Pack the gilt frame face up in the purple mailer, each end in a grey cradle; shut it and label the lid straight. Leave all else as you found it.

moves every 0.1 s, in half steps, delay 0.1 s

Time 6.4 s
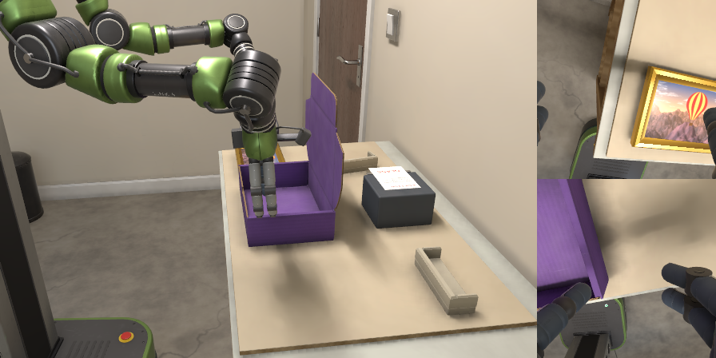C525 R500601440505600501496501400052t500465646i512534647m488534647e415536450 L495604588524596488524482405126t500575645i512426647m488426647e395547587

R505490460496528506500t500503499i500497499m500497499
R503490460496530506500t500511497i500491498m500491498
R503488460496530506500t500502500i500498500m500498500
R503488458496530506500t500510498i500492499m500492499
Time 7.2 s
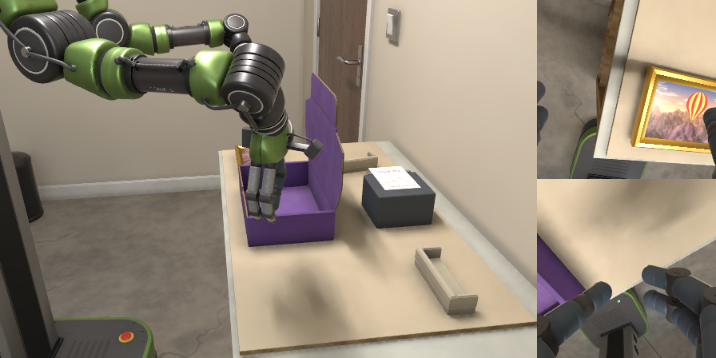C525 R502598426496600497462495408023t500480644i512520646m488520646e418533445 L495604588524596488524482405126t500575645i512426647m488426647e395547587

R503488460496530506500
R501490460496528506500i500501500m500501500
R503488464496526506500
R501490470498520504500
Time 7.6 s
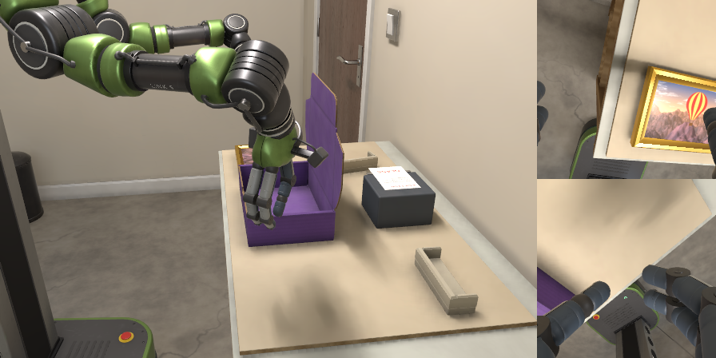C525 R503596419491600496447492416027t500477646i512522647m488522647e420531442 L495604588524596488524482405126t500575645i512426647m488426647e395547587

R500494482498514502500
R498496490
hold
hold
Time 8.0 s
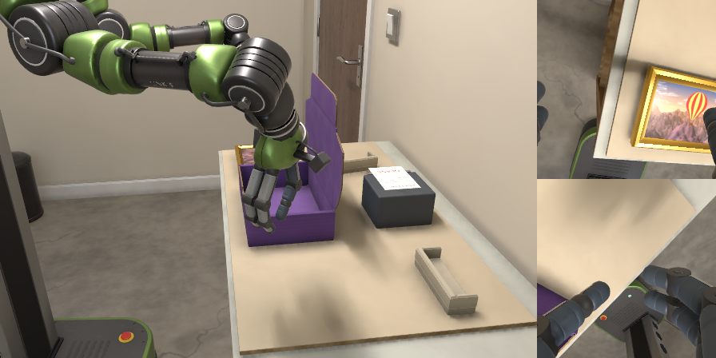C525 R503595415489599496440490420027t500477646i512522647m488522647e421530441 L495604588524596488524482405126t500575645i512426647m488426647e395547587

hold
hold
hold
R496496502
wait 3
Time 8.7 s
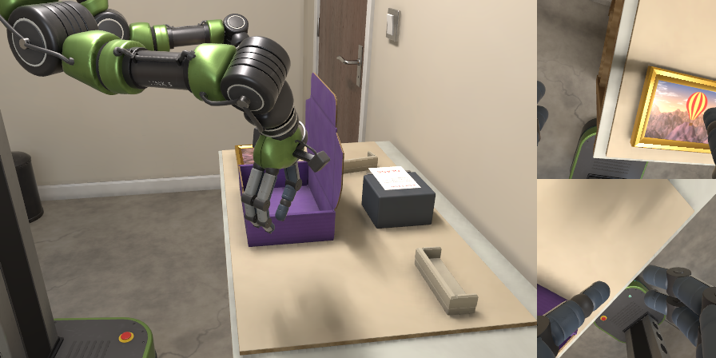C525 R503595415489599496440490420027t500477646i512522647m488522647e420530441 L495604588524596488524482405126t500575645i512426647m488426647e395547587

B501499500
B504494502
B511485504
B519475507
B527466509
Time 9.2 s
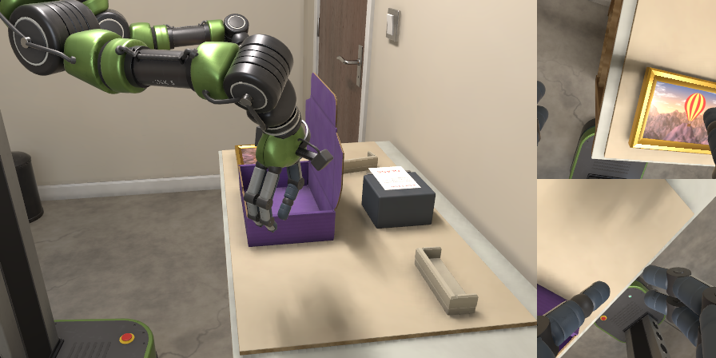C525 R506594414490599495441490420027t500477646i512522647m488522647e426530436 L497603587524596487525481405126t500575645i512426647m488426647e399547582

B532459511
B536454512
B538451513
B539449514
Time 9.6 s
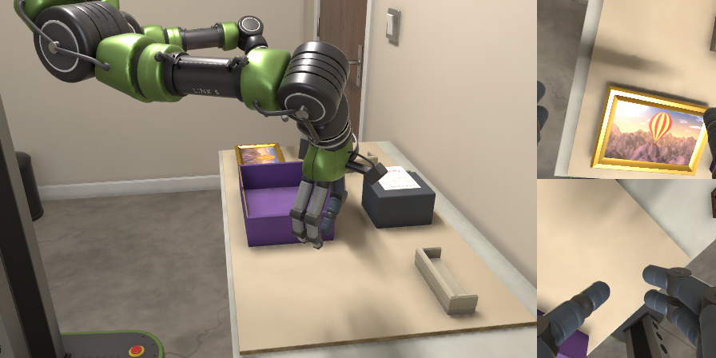C525 R526595400489599495444490418027t500477646i512522647m488522647e445530420 L511604572524596489528482406126t500575645i512426647m488426647e412547565

B538450514
B536454513
B532459511
B527465509
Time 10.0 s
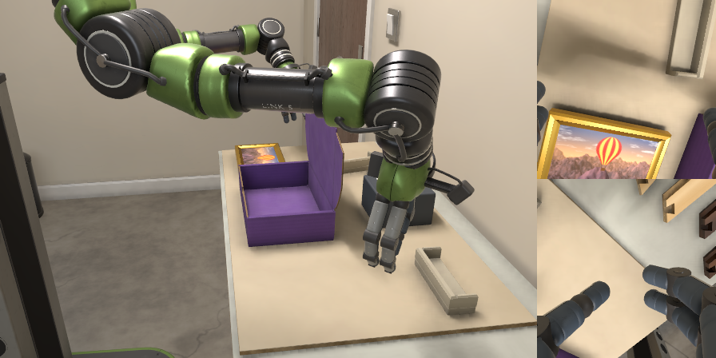C525 R547595386490599495447490416027t500477646i512522647m488522647e464530404 L525604558525596490532482407126t500575645i512426647m488426647e426547547

B521473507
B514483505
hold
hold
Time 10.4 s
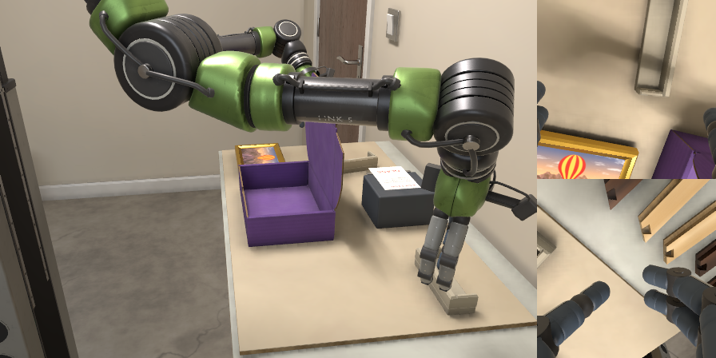C525 R558596380489599495449490415027t500477646i512522647m488522647e472531398 L533604551525596490534482408126t500575645i512426647m488426647e432547540

hold
hold
hold
hold
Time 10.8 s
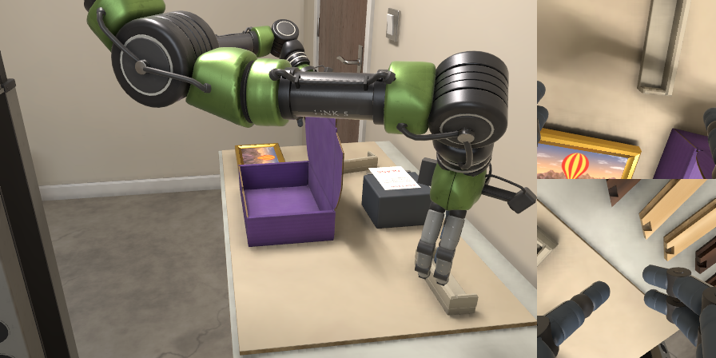C525 R556594381490599494449490415027t500477646i512522647m488522647e472530398 L531603553525596490534481408126t500575645i512426647m488426647e432547541

hold
hold
hold
hold
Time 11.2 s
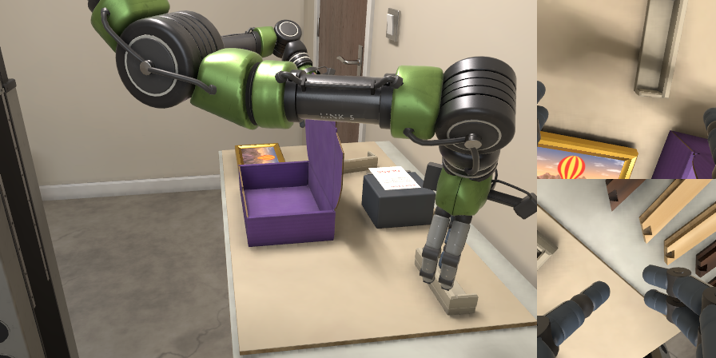C525 R558595380490599495449490415027t500477646i512522647m488522647e472530398 L533604552525596490534482408126t500575645i512426647m488426647e432547541

hold
hold
hold
R501502506502506500500 L507500493502500500500t500492500i500508500m500508500
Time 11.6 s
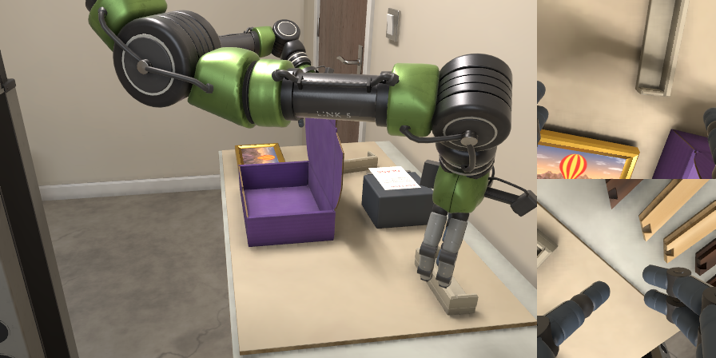C525 R557595381490599494449490415027t500477646i512522647m488522647e472530398 L532604552525596490534482408126t500575645i512426647m488426647e432547541

R502502514502512500500 L516500486506502499500t500488500i500512500m500512500
R506506529506524501500 L532500474510502497500t500489500i500511500m500511500
R511510540508534501500 L547502462517504496500t500489500i500511500m500511500
R516514548510542501500 L560504453519504494500t500489500i500511500m500511500
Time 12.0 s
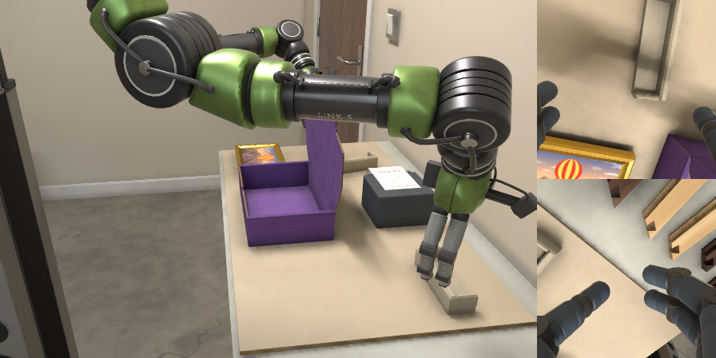C525 R558596384489599498441492420027t500477646i512522647m488522647e472531399 L536604549526596494533485407108t500563646i512438647m488438647e435546540

R518516553510544501500 L565504448521504495500t500489500i500511500m500511500
R519516555510546499500 L561504449519504494500t500489500i500511500m500511500
R519516555510546499500 L554502456519504494500t500489500i500511500m500511500
R517514555510546499500 L536500470t500489500i500511500m500511500
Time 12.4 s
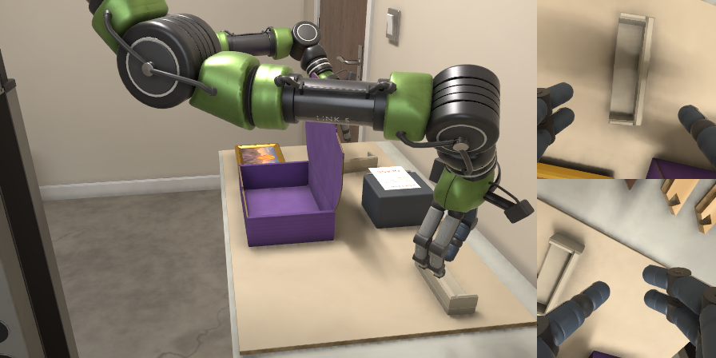C525 R562599393489599507422495438027t500477646i512522647m488522647e471532402 L547605541528596505530496405082t500550646i512451647m488451647e442544536

R517514555510546501500 L520498482508502497500t500489500i500511500m500511500
R517516557512546501500 Lt500489500i500512500m500512500
R517516555512548500500 L500498498t500488500i500512500m500512500
R517516555512546500500 Lt500488500i500512500m500512500
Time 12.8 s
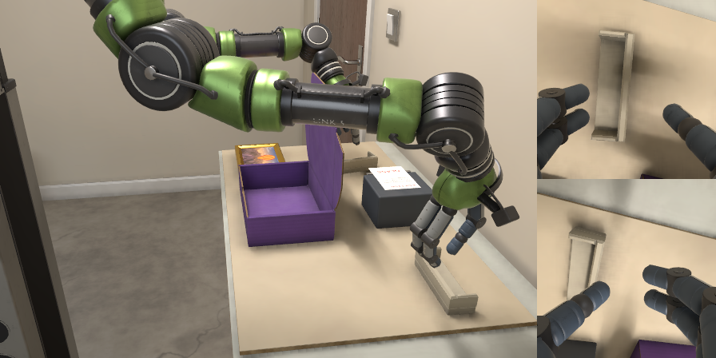C525 R566602402491598516408498462027t500477646i512522647m488522647e470534406 L551605538530595509529500404055t500537646i512465647m488465647e444543535

R518516553510544499500 Lt500494500i500504500m500504500
R515512544510538499500 Lt500492498i500506499m500506499
R510510533508530499500 Lt500496500i500504500m500504500
Lt500494499i500505499m500505499
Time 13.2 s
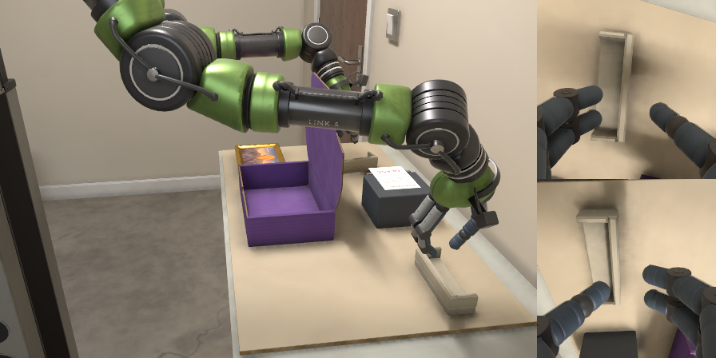C525 R569605411496597524401499486027t500477646i512522647m488522647e469535409 L551605538530595509529500404036t500526645i512473647m488473647e444543535

R501502510 Lt500487496i500511497m500511497
R498498504500502500500 Lt500497499i500503499m500503499
R498498502 Lt500492498i500507499m500507499
Lt500506503i500497502m500497502
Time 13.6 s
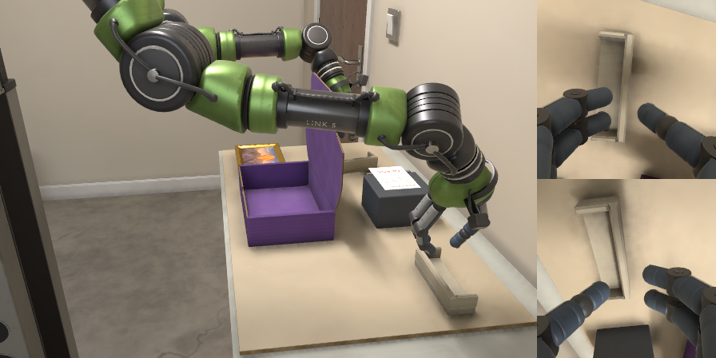C525 R570606413497597526400500491027t500477646i512522647m488522647e469535410 L551605538530595509529500404020t500518643i512481645m488481645e444543535

hold
Lt500506502
hold
L496496501
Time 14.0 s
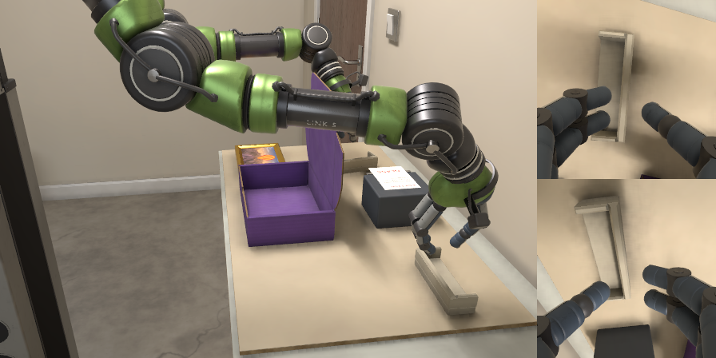C525 R570606413497597526400499491027t500477646i512522647m488522647e469535410 L551605538530595509529500404027t500523646i512478647m488478647e444543535

hold
hold
hold
L500510500
L502524500
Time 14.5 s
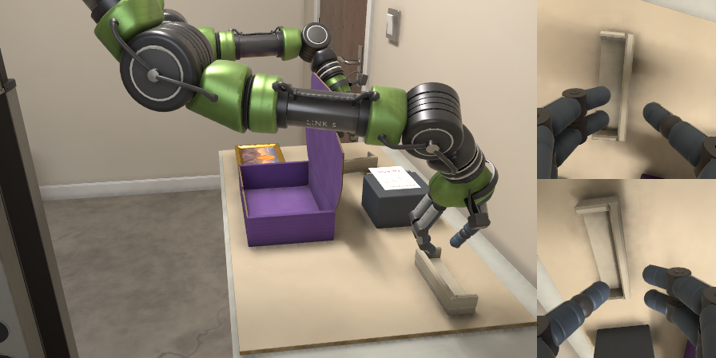C525 R570606413497597526400499491027t500477646i512522647m488522647e469535410 L551605538530595509529500404027t500523646i512478647m488478647e444543535

L506548501
L510568503498500500500
L510578503
L509572505t500495500i500505500m500505500
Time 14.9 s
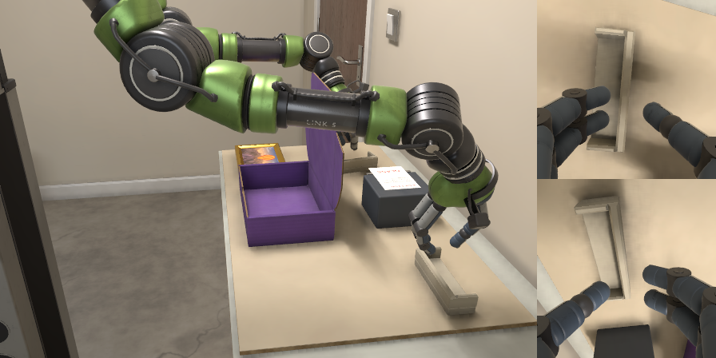C525 R570606413497597526400499491027t500477646i512522647m488522647e469535410 L553614538529595509529500404027t500523646i512478647m488478647e449540536

L506556503
L504538502t500494500i500506500m500506500
L502522502t500494500i500506500m500506500
Lt500494500i500506500m500506500
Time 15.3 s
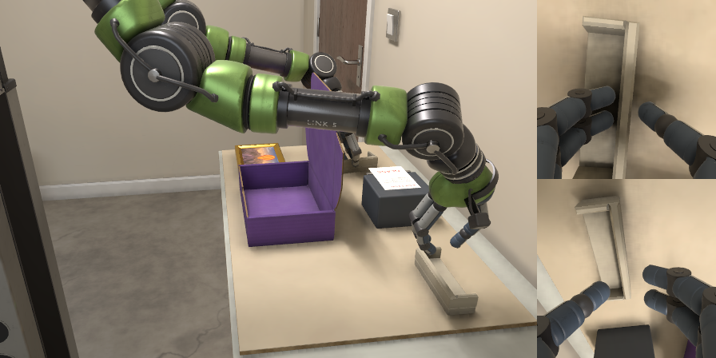C525 R570606413497597526400499491027t500477646i512522647m488522647e469535410 L554624539530595509529500404017t500517646i512484647m488484647e454537537

L496506500t500494500i500506500
Lt500499500i500506500m500505501
Li500506500m500505500
Li500501499m500506500
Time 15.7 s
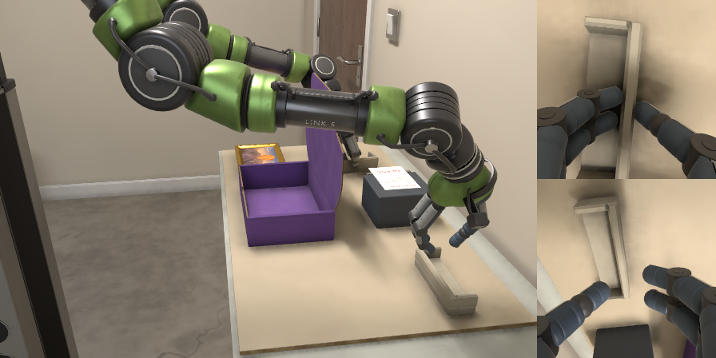C525 R569605413497597526400500491027t500477646i512522647m488522647e469535410 L554624539530595509529500404010t500515646i512489647m488487647e454537537

Lm500506500
Lm500505500
Lm500506500
L496504498
R498498500 L496496498t500495498i500502499m500503499
R496498500 L497482496t500490496i500506498m500506497
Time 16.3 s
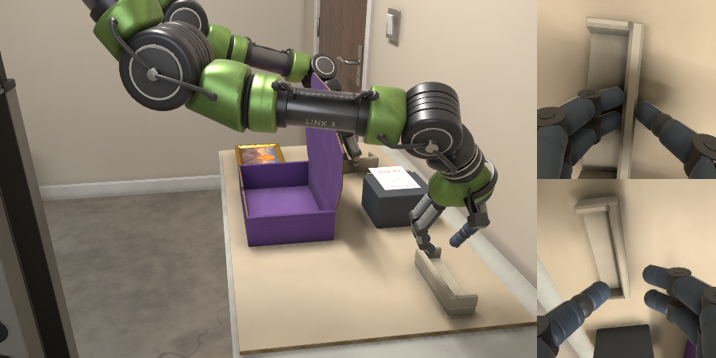C525 R569605413497597526400500491027t500477646i512522647m488522647e469535410 L555624539529595509529500404009t500516646i512489646m488490648e454537537

L497456492t500485493i500509496m500510495
L498428486498500500500t500487495m500509496
R494494499500500498500 L500408470496502498500t500491497i500507498m500508497
L507396457495504495500
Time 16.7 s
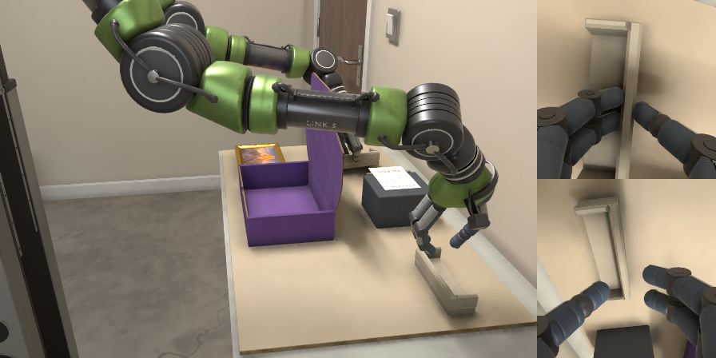C525 R569606413497597526400499491027t500477646i512522647m488522647e468536410 L555616537529595508529499404006t500513645i512490646m488490647e450540536

L518388452493502493500t500490496i500508497m500509496
L528380457493500489500t500488495i500510496m500510496
R500500500 L532374468496498487500t500487494m500511495
L529368475498496484500t500491497i500507497m500508497
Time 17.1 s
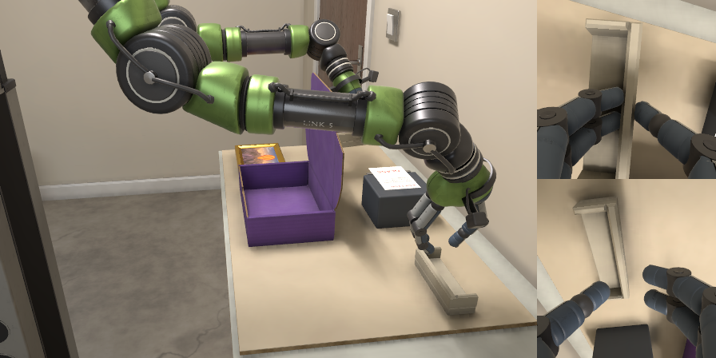C525 R569605413498597526400500491027t500477646i512522647m488522647e468536410 L558596529534594504528494404006t500513645i512490647m488490647e448541533

L523364479498494484500
L513364477498492482500i500508497
L500366470498494482500
L487370460499494480500
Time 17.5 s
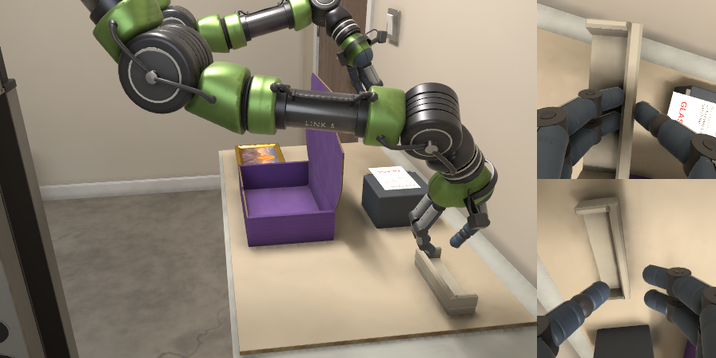C525 R569605413498597526400500491027t500477646i512522647m488522647e468536410 L563573525543590505531491405006t500514646i512490646m488490647e448541532

L470378448498496482500t500490496m500509496
L457386438498498484500t500488495i500509496m500510496
L440400428496500485500t500487494i500510495m500511495
L425416424496502487500
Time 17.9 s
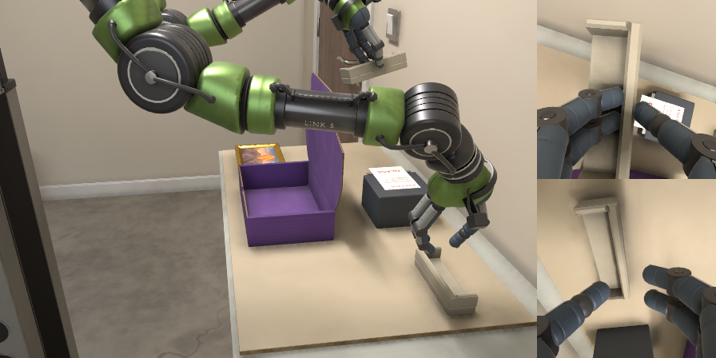C525 R569605413498597526400500491027t500477646i512522647m488522647e468536410 L558552516553585505531486406006t500513645i512490646m488490647e443543528

L411434420493504491500t500488495
L401448419495504493500
L393464420494506497500
L387480423494508499500
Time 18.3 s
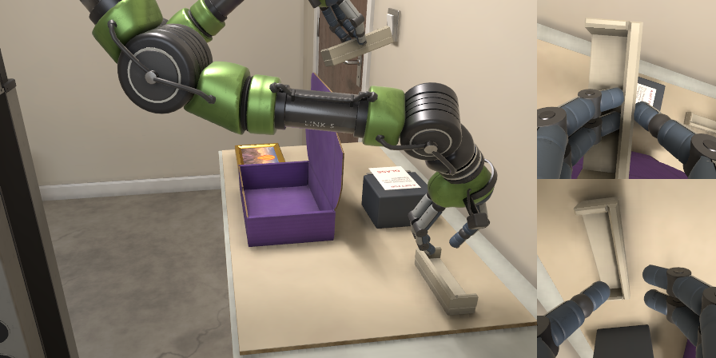C525 R569605413498597526400500491027t500477646i512522647m488522647e468535410 L543541502557582502529482406006t500513645i512490646m488490647e433548524

L384498429496510503500
L381512435497510508500
L380528441499510510500
L384544447500510512500
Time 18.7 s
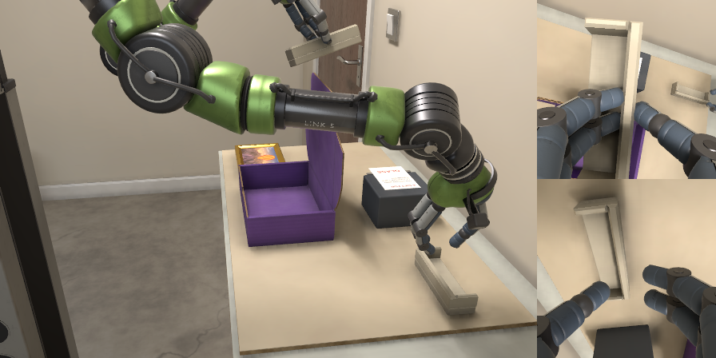C525 R569605413498597526400500491027t500477646i512522647m488522647e469535410 L523540489556583497524480405006t500513645i512490646m488490647e419551524

L393566454504510517500t500490497i500509497m500510496
L406584462506510519500t500492497i500508497m500508496
R498498502 L425602468510510519500
L445618475512510520500
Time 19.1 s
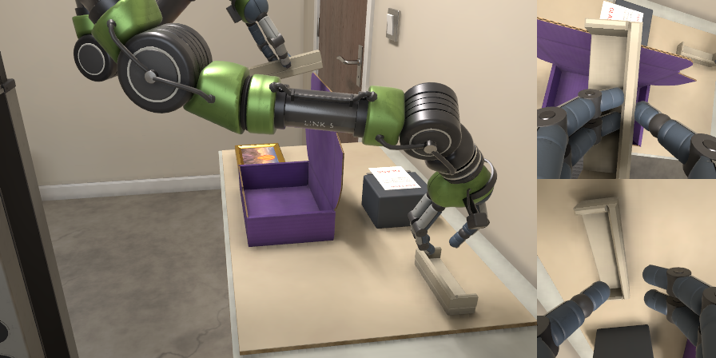C525 R569605413498597526400500491027t500477646i512522647m488522647e469535410 L505552481548588496520485403006t500514646i512490646m488491647e406553527

L467626478512508520500m500508497
L486632480512508518500
L507634479510506515500t500490496m500509496
L523632477508506513500t500489496i500510496m500510496
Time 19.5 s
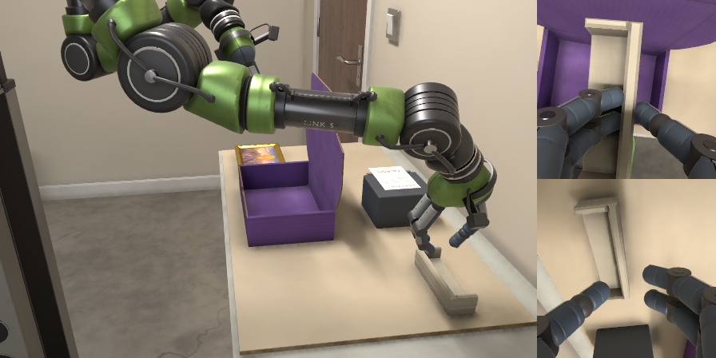C525 R569605413498597526400500491027t500477646i512522647m488522647e469535410 L500575477537593501516494402006t500513646i512490646m488490647e402553528

L536624472507506511500t500488495m500511495
L542614471505506507500
L537588474503504504500
L529562481502504502500i500511495
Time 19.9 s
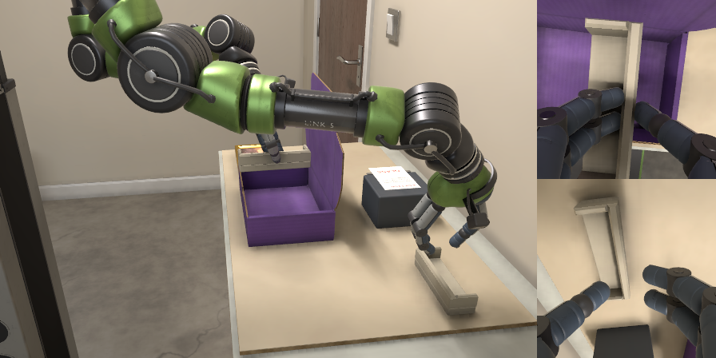C525 R569605413498597526400500491027t500477646i512522647m488522647e469535410 L506596472531595504513499401006t500513645i512490646m488491646e410552525

L515532490
hold
L500502502t500492497i500508497m500508497
hold
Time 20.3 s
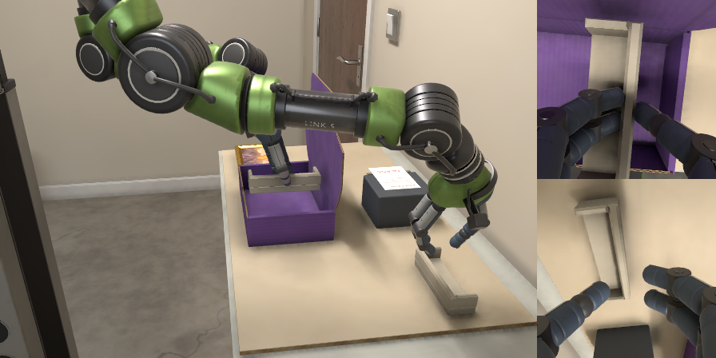C525 R569605413498597526400500491027t500477646i512522647m488522647e469535410 L509603470530595504512500401006t500513645i512490646m488491646e412552523

hold
L498512502
L498528502502500498500
L496556501504500499500
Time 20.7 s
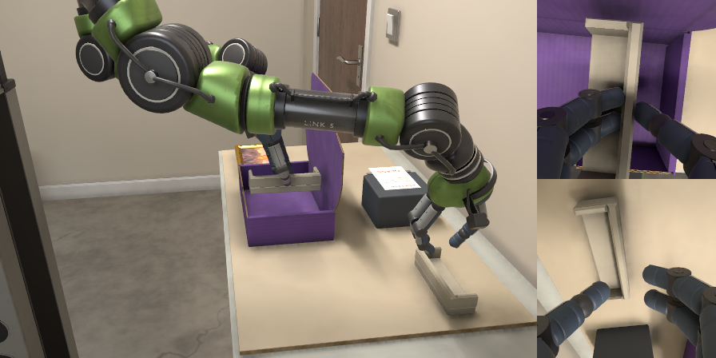C525 R569605413498597526400500491027t500477646i512522647m488522647e469535410 L509604470531595504512500401006t500514645i512490646m488490646e412552523

L496578501506498499500
L496584503
L498578504t500494498i500506498m500506498
L498556502t500498499i500502499m500502499
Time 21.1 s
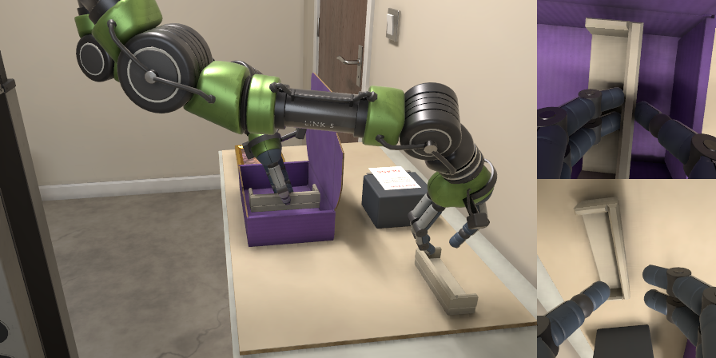C525 R569605413498597526400500491027t500477646i512522647m488522647e469535410 L509617470531595507513503401006t500514645i512490646m488490647e413552523

L498536502t500501500i500499500m500499500
L498518502t500502500i500498500m500498500
Lt500503500i500497500m500497500
L498500502t500504500i500496500m500496500
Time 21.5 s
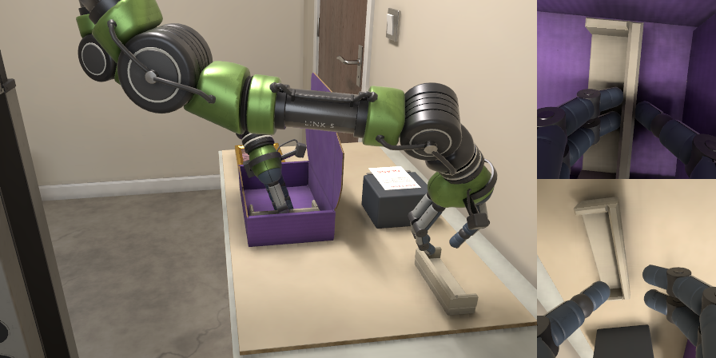C525 R569605413498597526400500491027t500477646i512522647m488522647e469535410 L509623470531595507513503401010t500516646i512488646m488489647e414552522

Li500495500m500493500
L498496502t500501500m500492500
Lm500493500
Lm500497500
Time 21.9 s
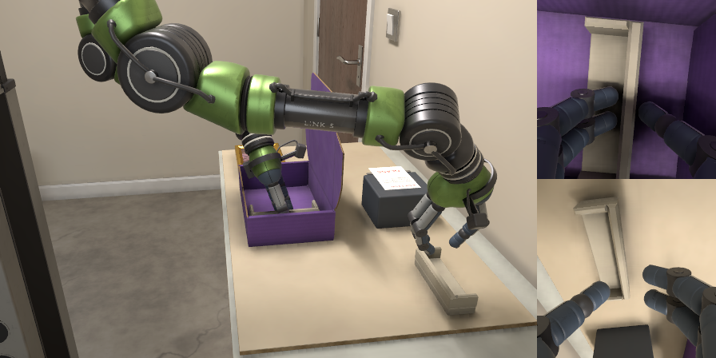C525 R569605413498597526400500491027t500477646i512522647m488522647e469535410 L509623470531595507513503401019t500519646i512484646m488483646e414552522

Lm500501500
hold
hold
L498490500
L498478500t500504500i500495500m500496500
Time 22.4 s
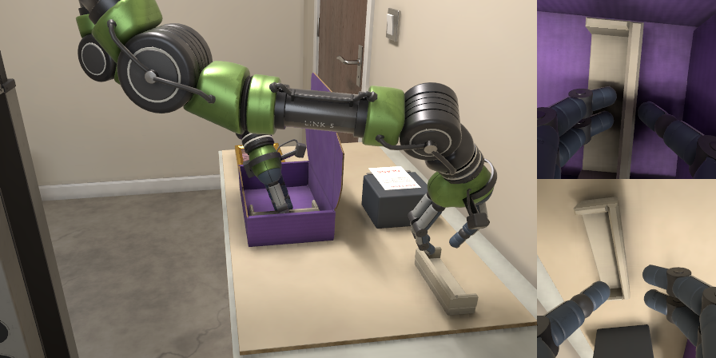C525 R569605413498597526400500491027t500477646i512522647m488522647e469535410 L509623470531595507513503401019t500519646i512483646m488482646e414552522

L496454501t500509500i500491500m500492500
L492432501
L476412499
L454406496
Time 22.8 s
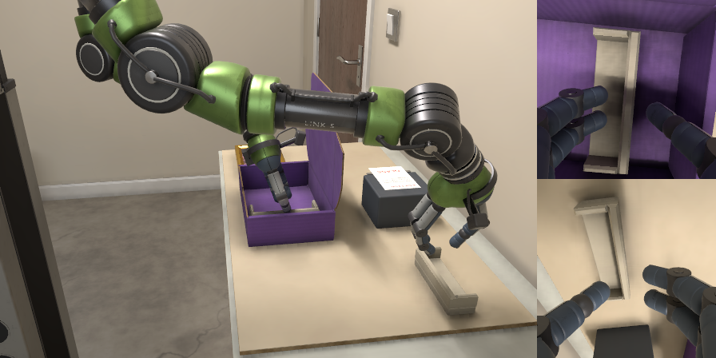C525 R569605413498597526400500491027t500477646i512522647m488522647e469535410 L508612470531595507513503401035t500527646i512475646m488475646e411552524

L424410493
L403422490
L398436491
L412450493
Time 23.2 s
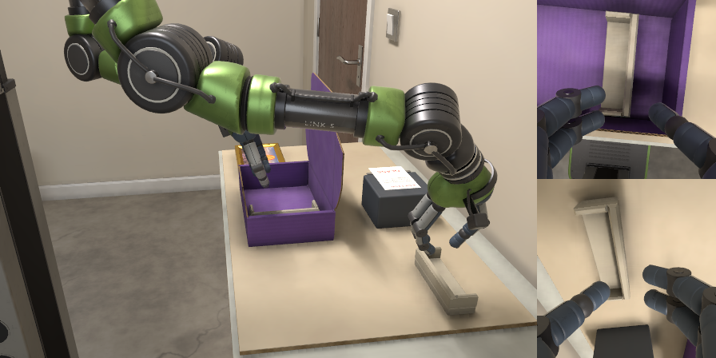C525 R569605413498597526400500491027t500477646i512522647m488522647e469535410 L494598469531595507513503401036t500527646i512474646m488474646e401553529

L444468497
hold
hold
hold
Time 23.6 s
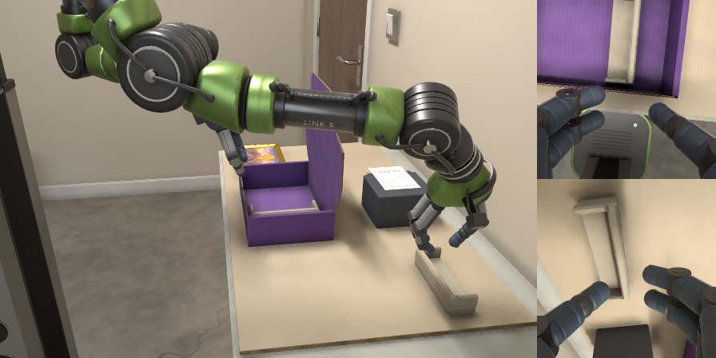C525 R569605413498597526400500491027t500477646i512522647m488522647e469535410 L487594468531595507513503401036t500527646i512474646m488474646e397553532

hold
B501501500
B507507500
B516516500
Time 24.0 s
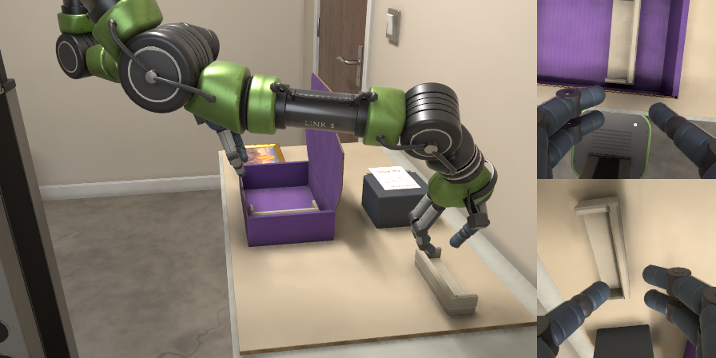C525 R570605413498596526400500491027t500477646i512522647m488522647e470535411 L487594469531595507513503401036t500527646i512474646m488474646e398553533

B524524500
B524524500
B516516500
hold
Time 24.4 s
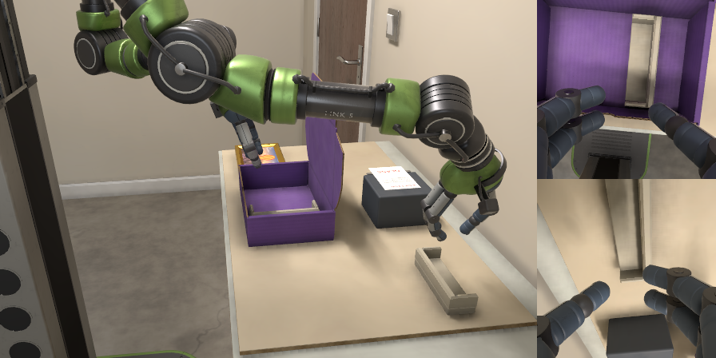C525 R579606426497597525400499491027t500477646i512522647m488522647e478535421 L497595481530595506513502401036t500527646i512474646m488474646e406553543

hold
hold
hold
hold
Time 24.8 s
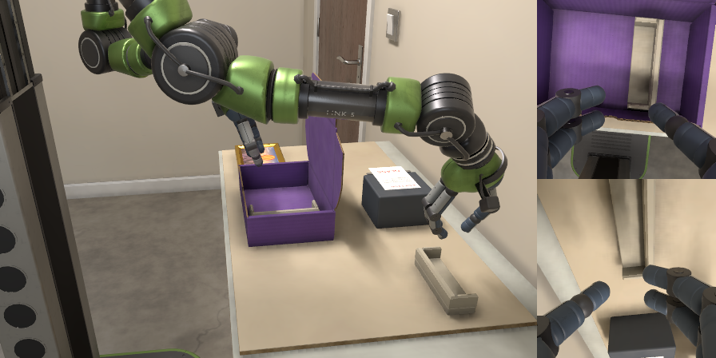C525 R576605422498596526400501492027t500477646i512522647m488522647e477536421 L494594478532595507513503401036t500527646i512474646m488474646e406553543

hold
hold
L500500504
hold
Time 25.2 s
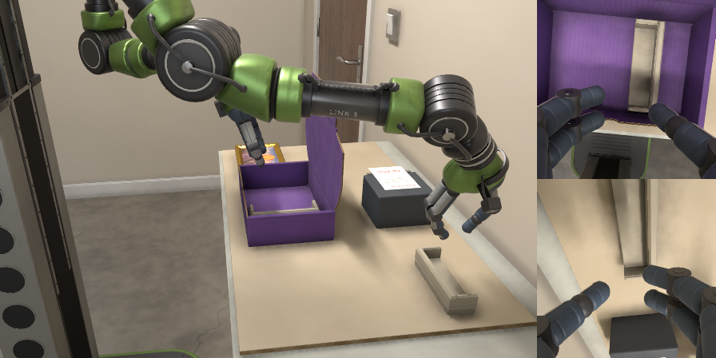C525 R579606425497597526400500491027t500477646i512522647m488522647e478535421 L496595480531595507513503401036t500527646i512474646m488474646e406553543

hold
hold
hold
R491498491
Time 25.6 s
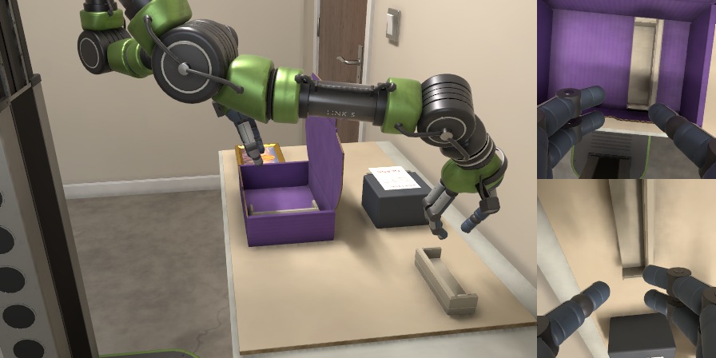C525 R578605423498597526400500492027t500477646i512522647m488522647e477535421 L495594479531595507513503401036t500527646i512474646m488474646e406553543

R481498477
R467498458500498500500
R458498448
R465496457500498500500
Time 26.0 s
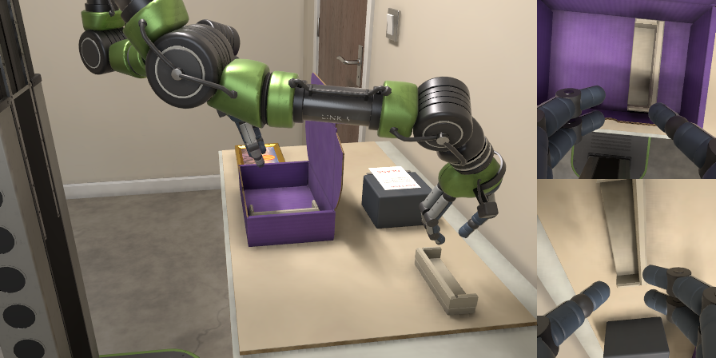C525 R574605417498597526400500491027t500477646i512522647m488522647e473538419 L496595479531595507513503401036t500527646i512474646m488474646e406553543

R477498475
R489498491
hold
hold
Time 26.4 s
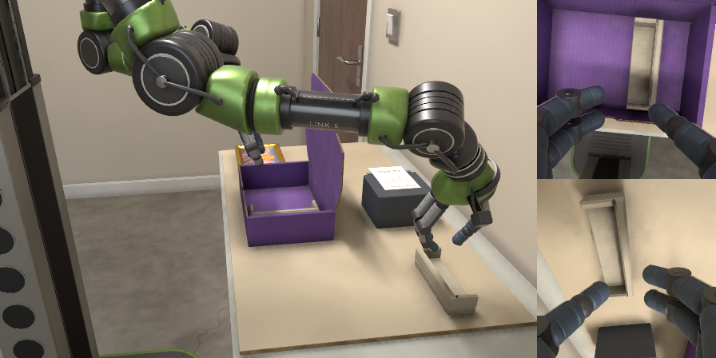C525 R571605414497597526400500490027t500477646i512522647m488522647e471539418 L495594479531595507513503401036t500527646i512474646m488474646e406553543

hold
hold
R498508504
R497524506
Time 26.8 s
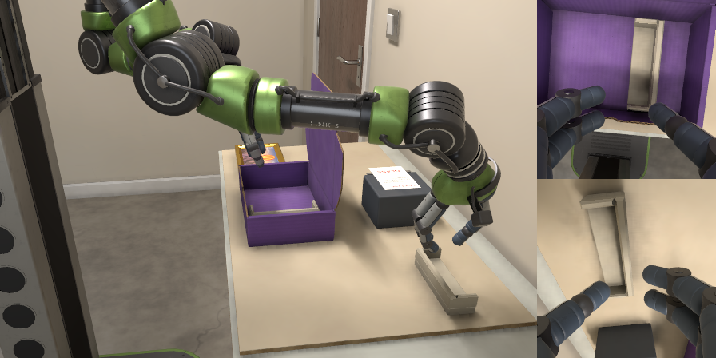C525 R571606414497597526400500490027t500477646i512522647m488522647e471539418 L495594479531595507513503401036t500527646i512474646m488474646e406553543

R497548510
R497566512
R496574514
R494570513t500504500i500496500m500496500
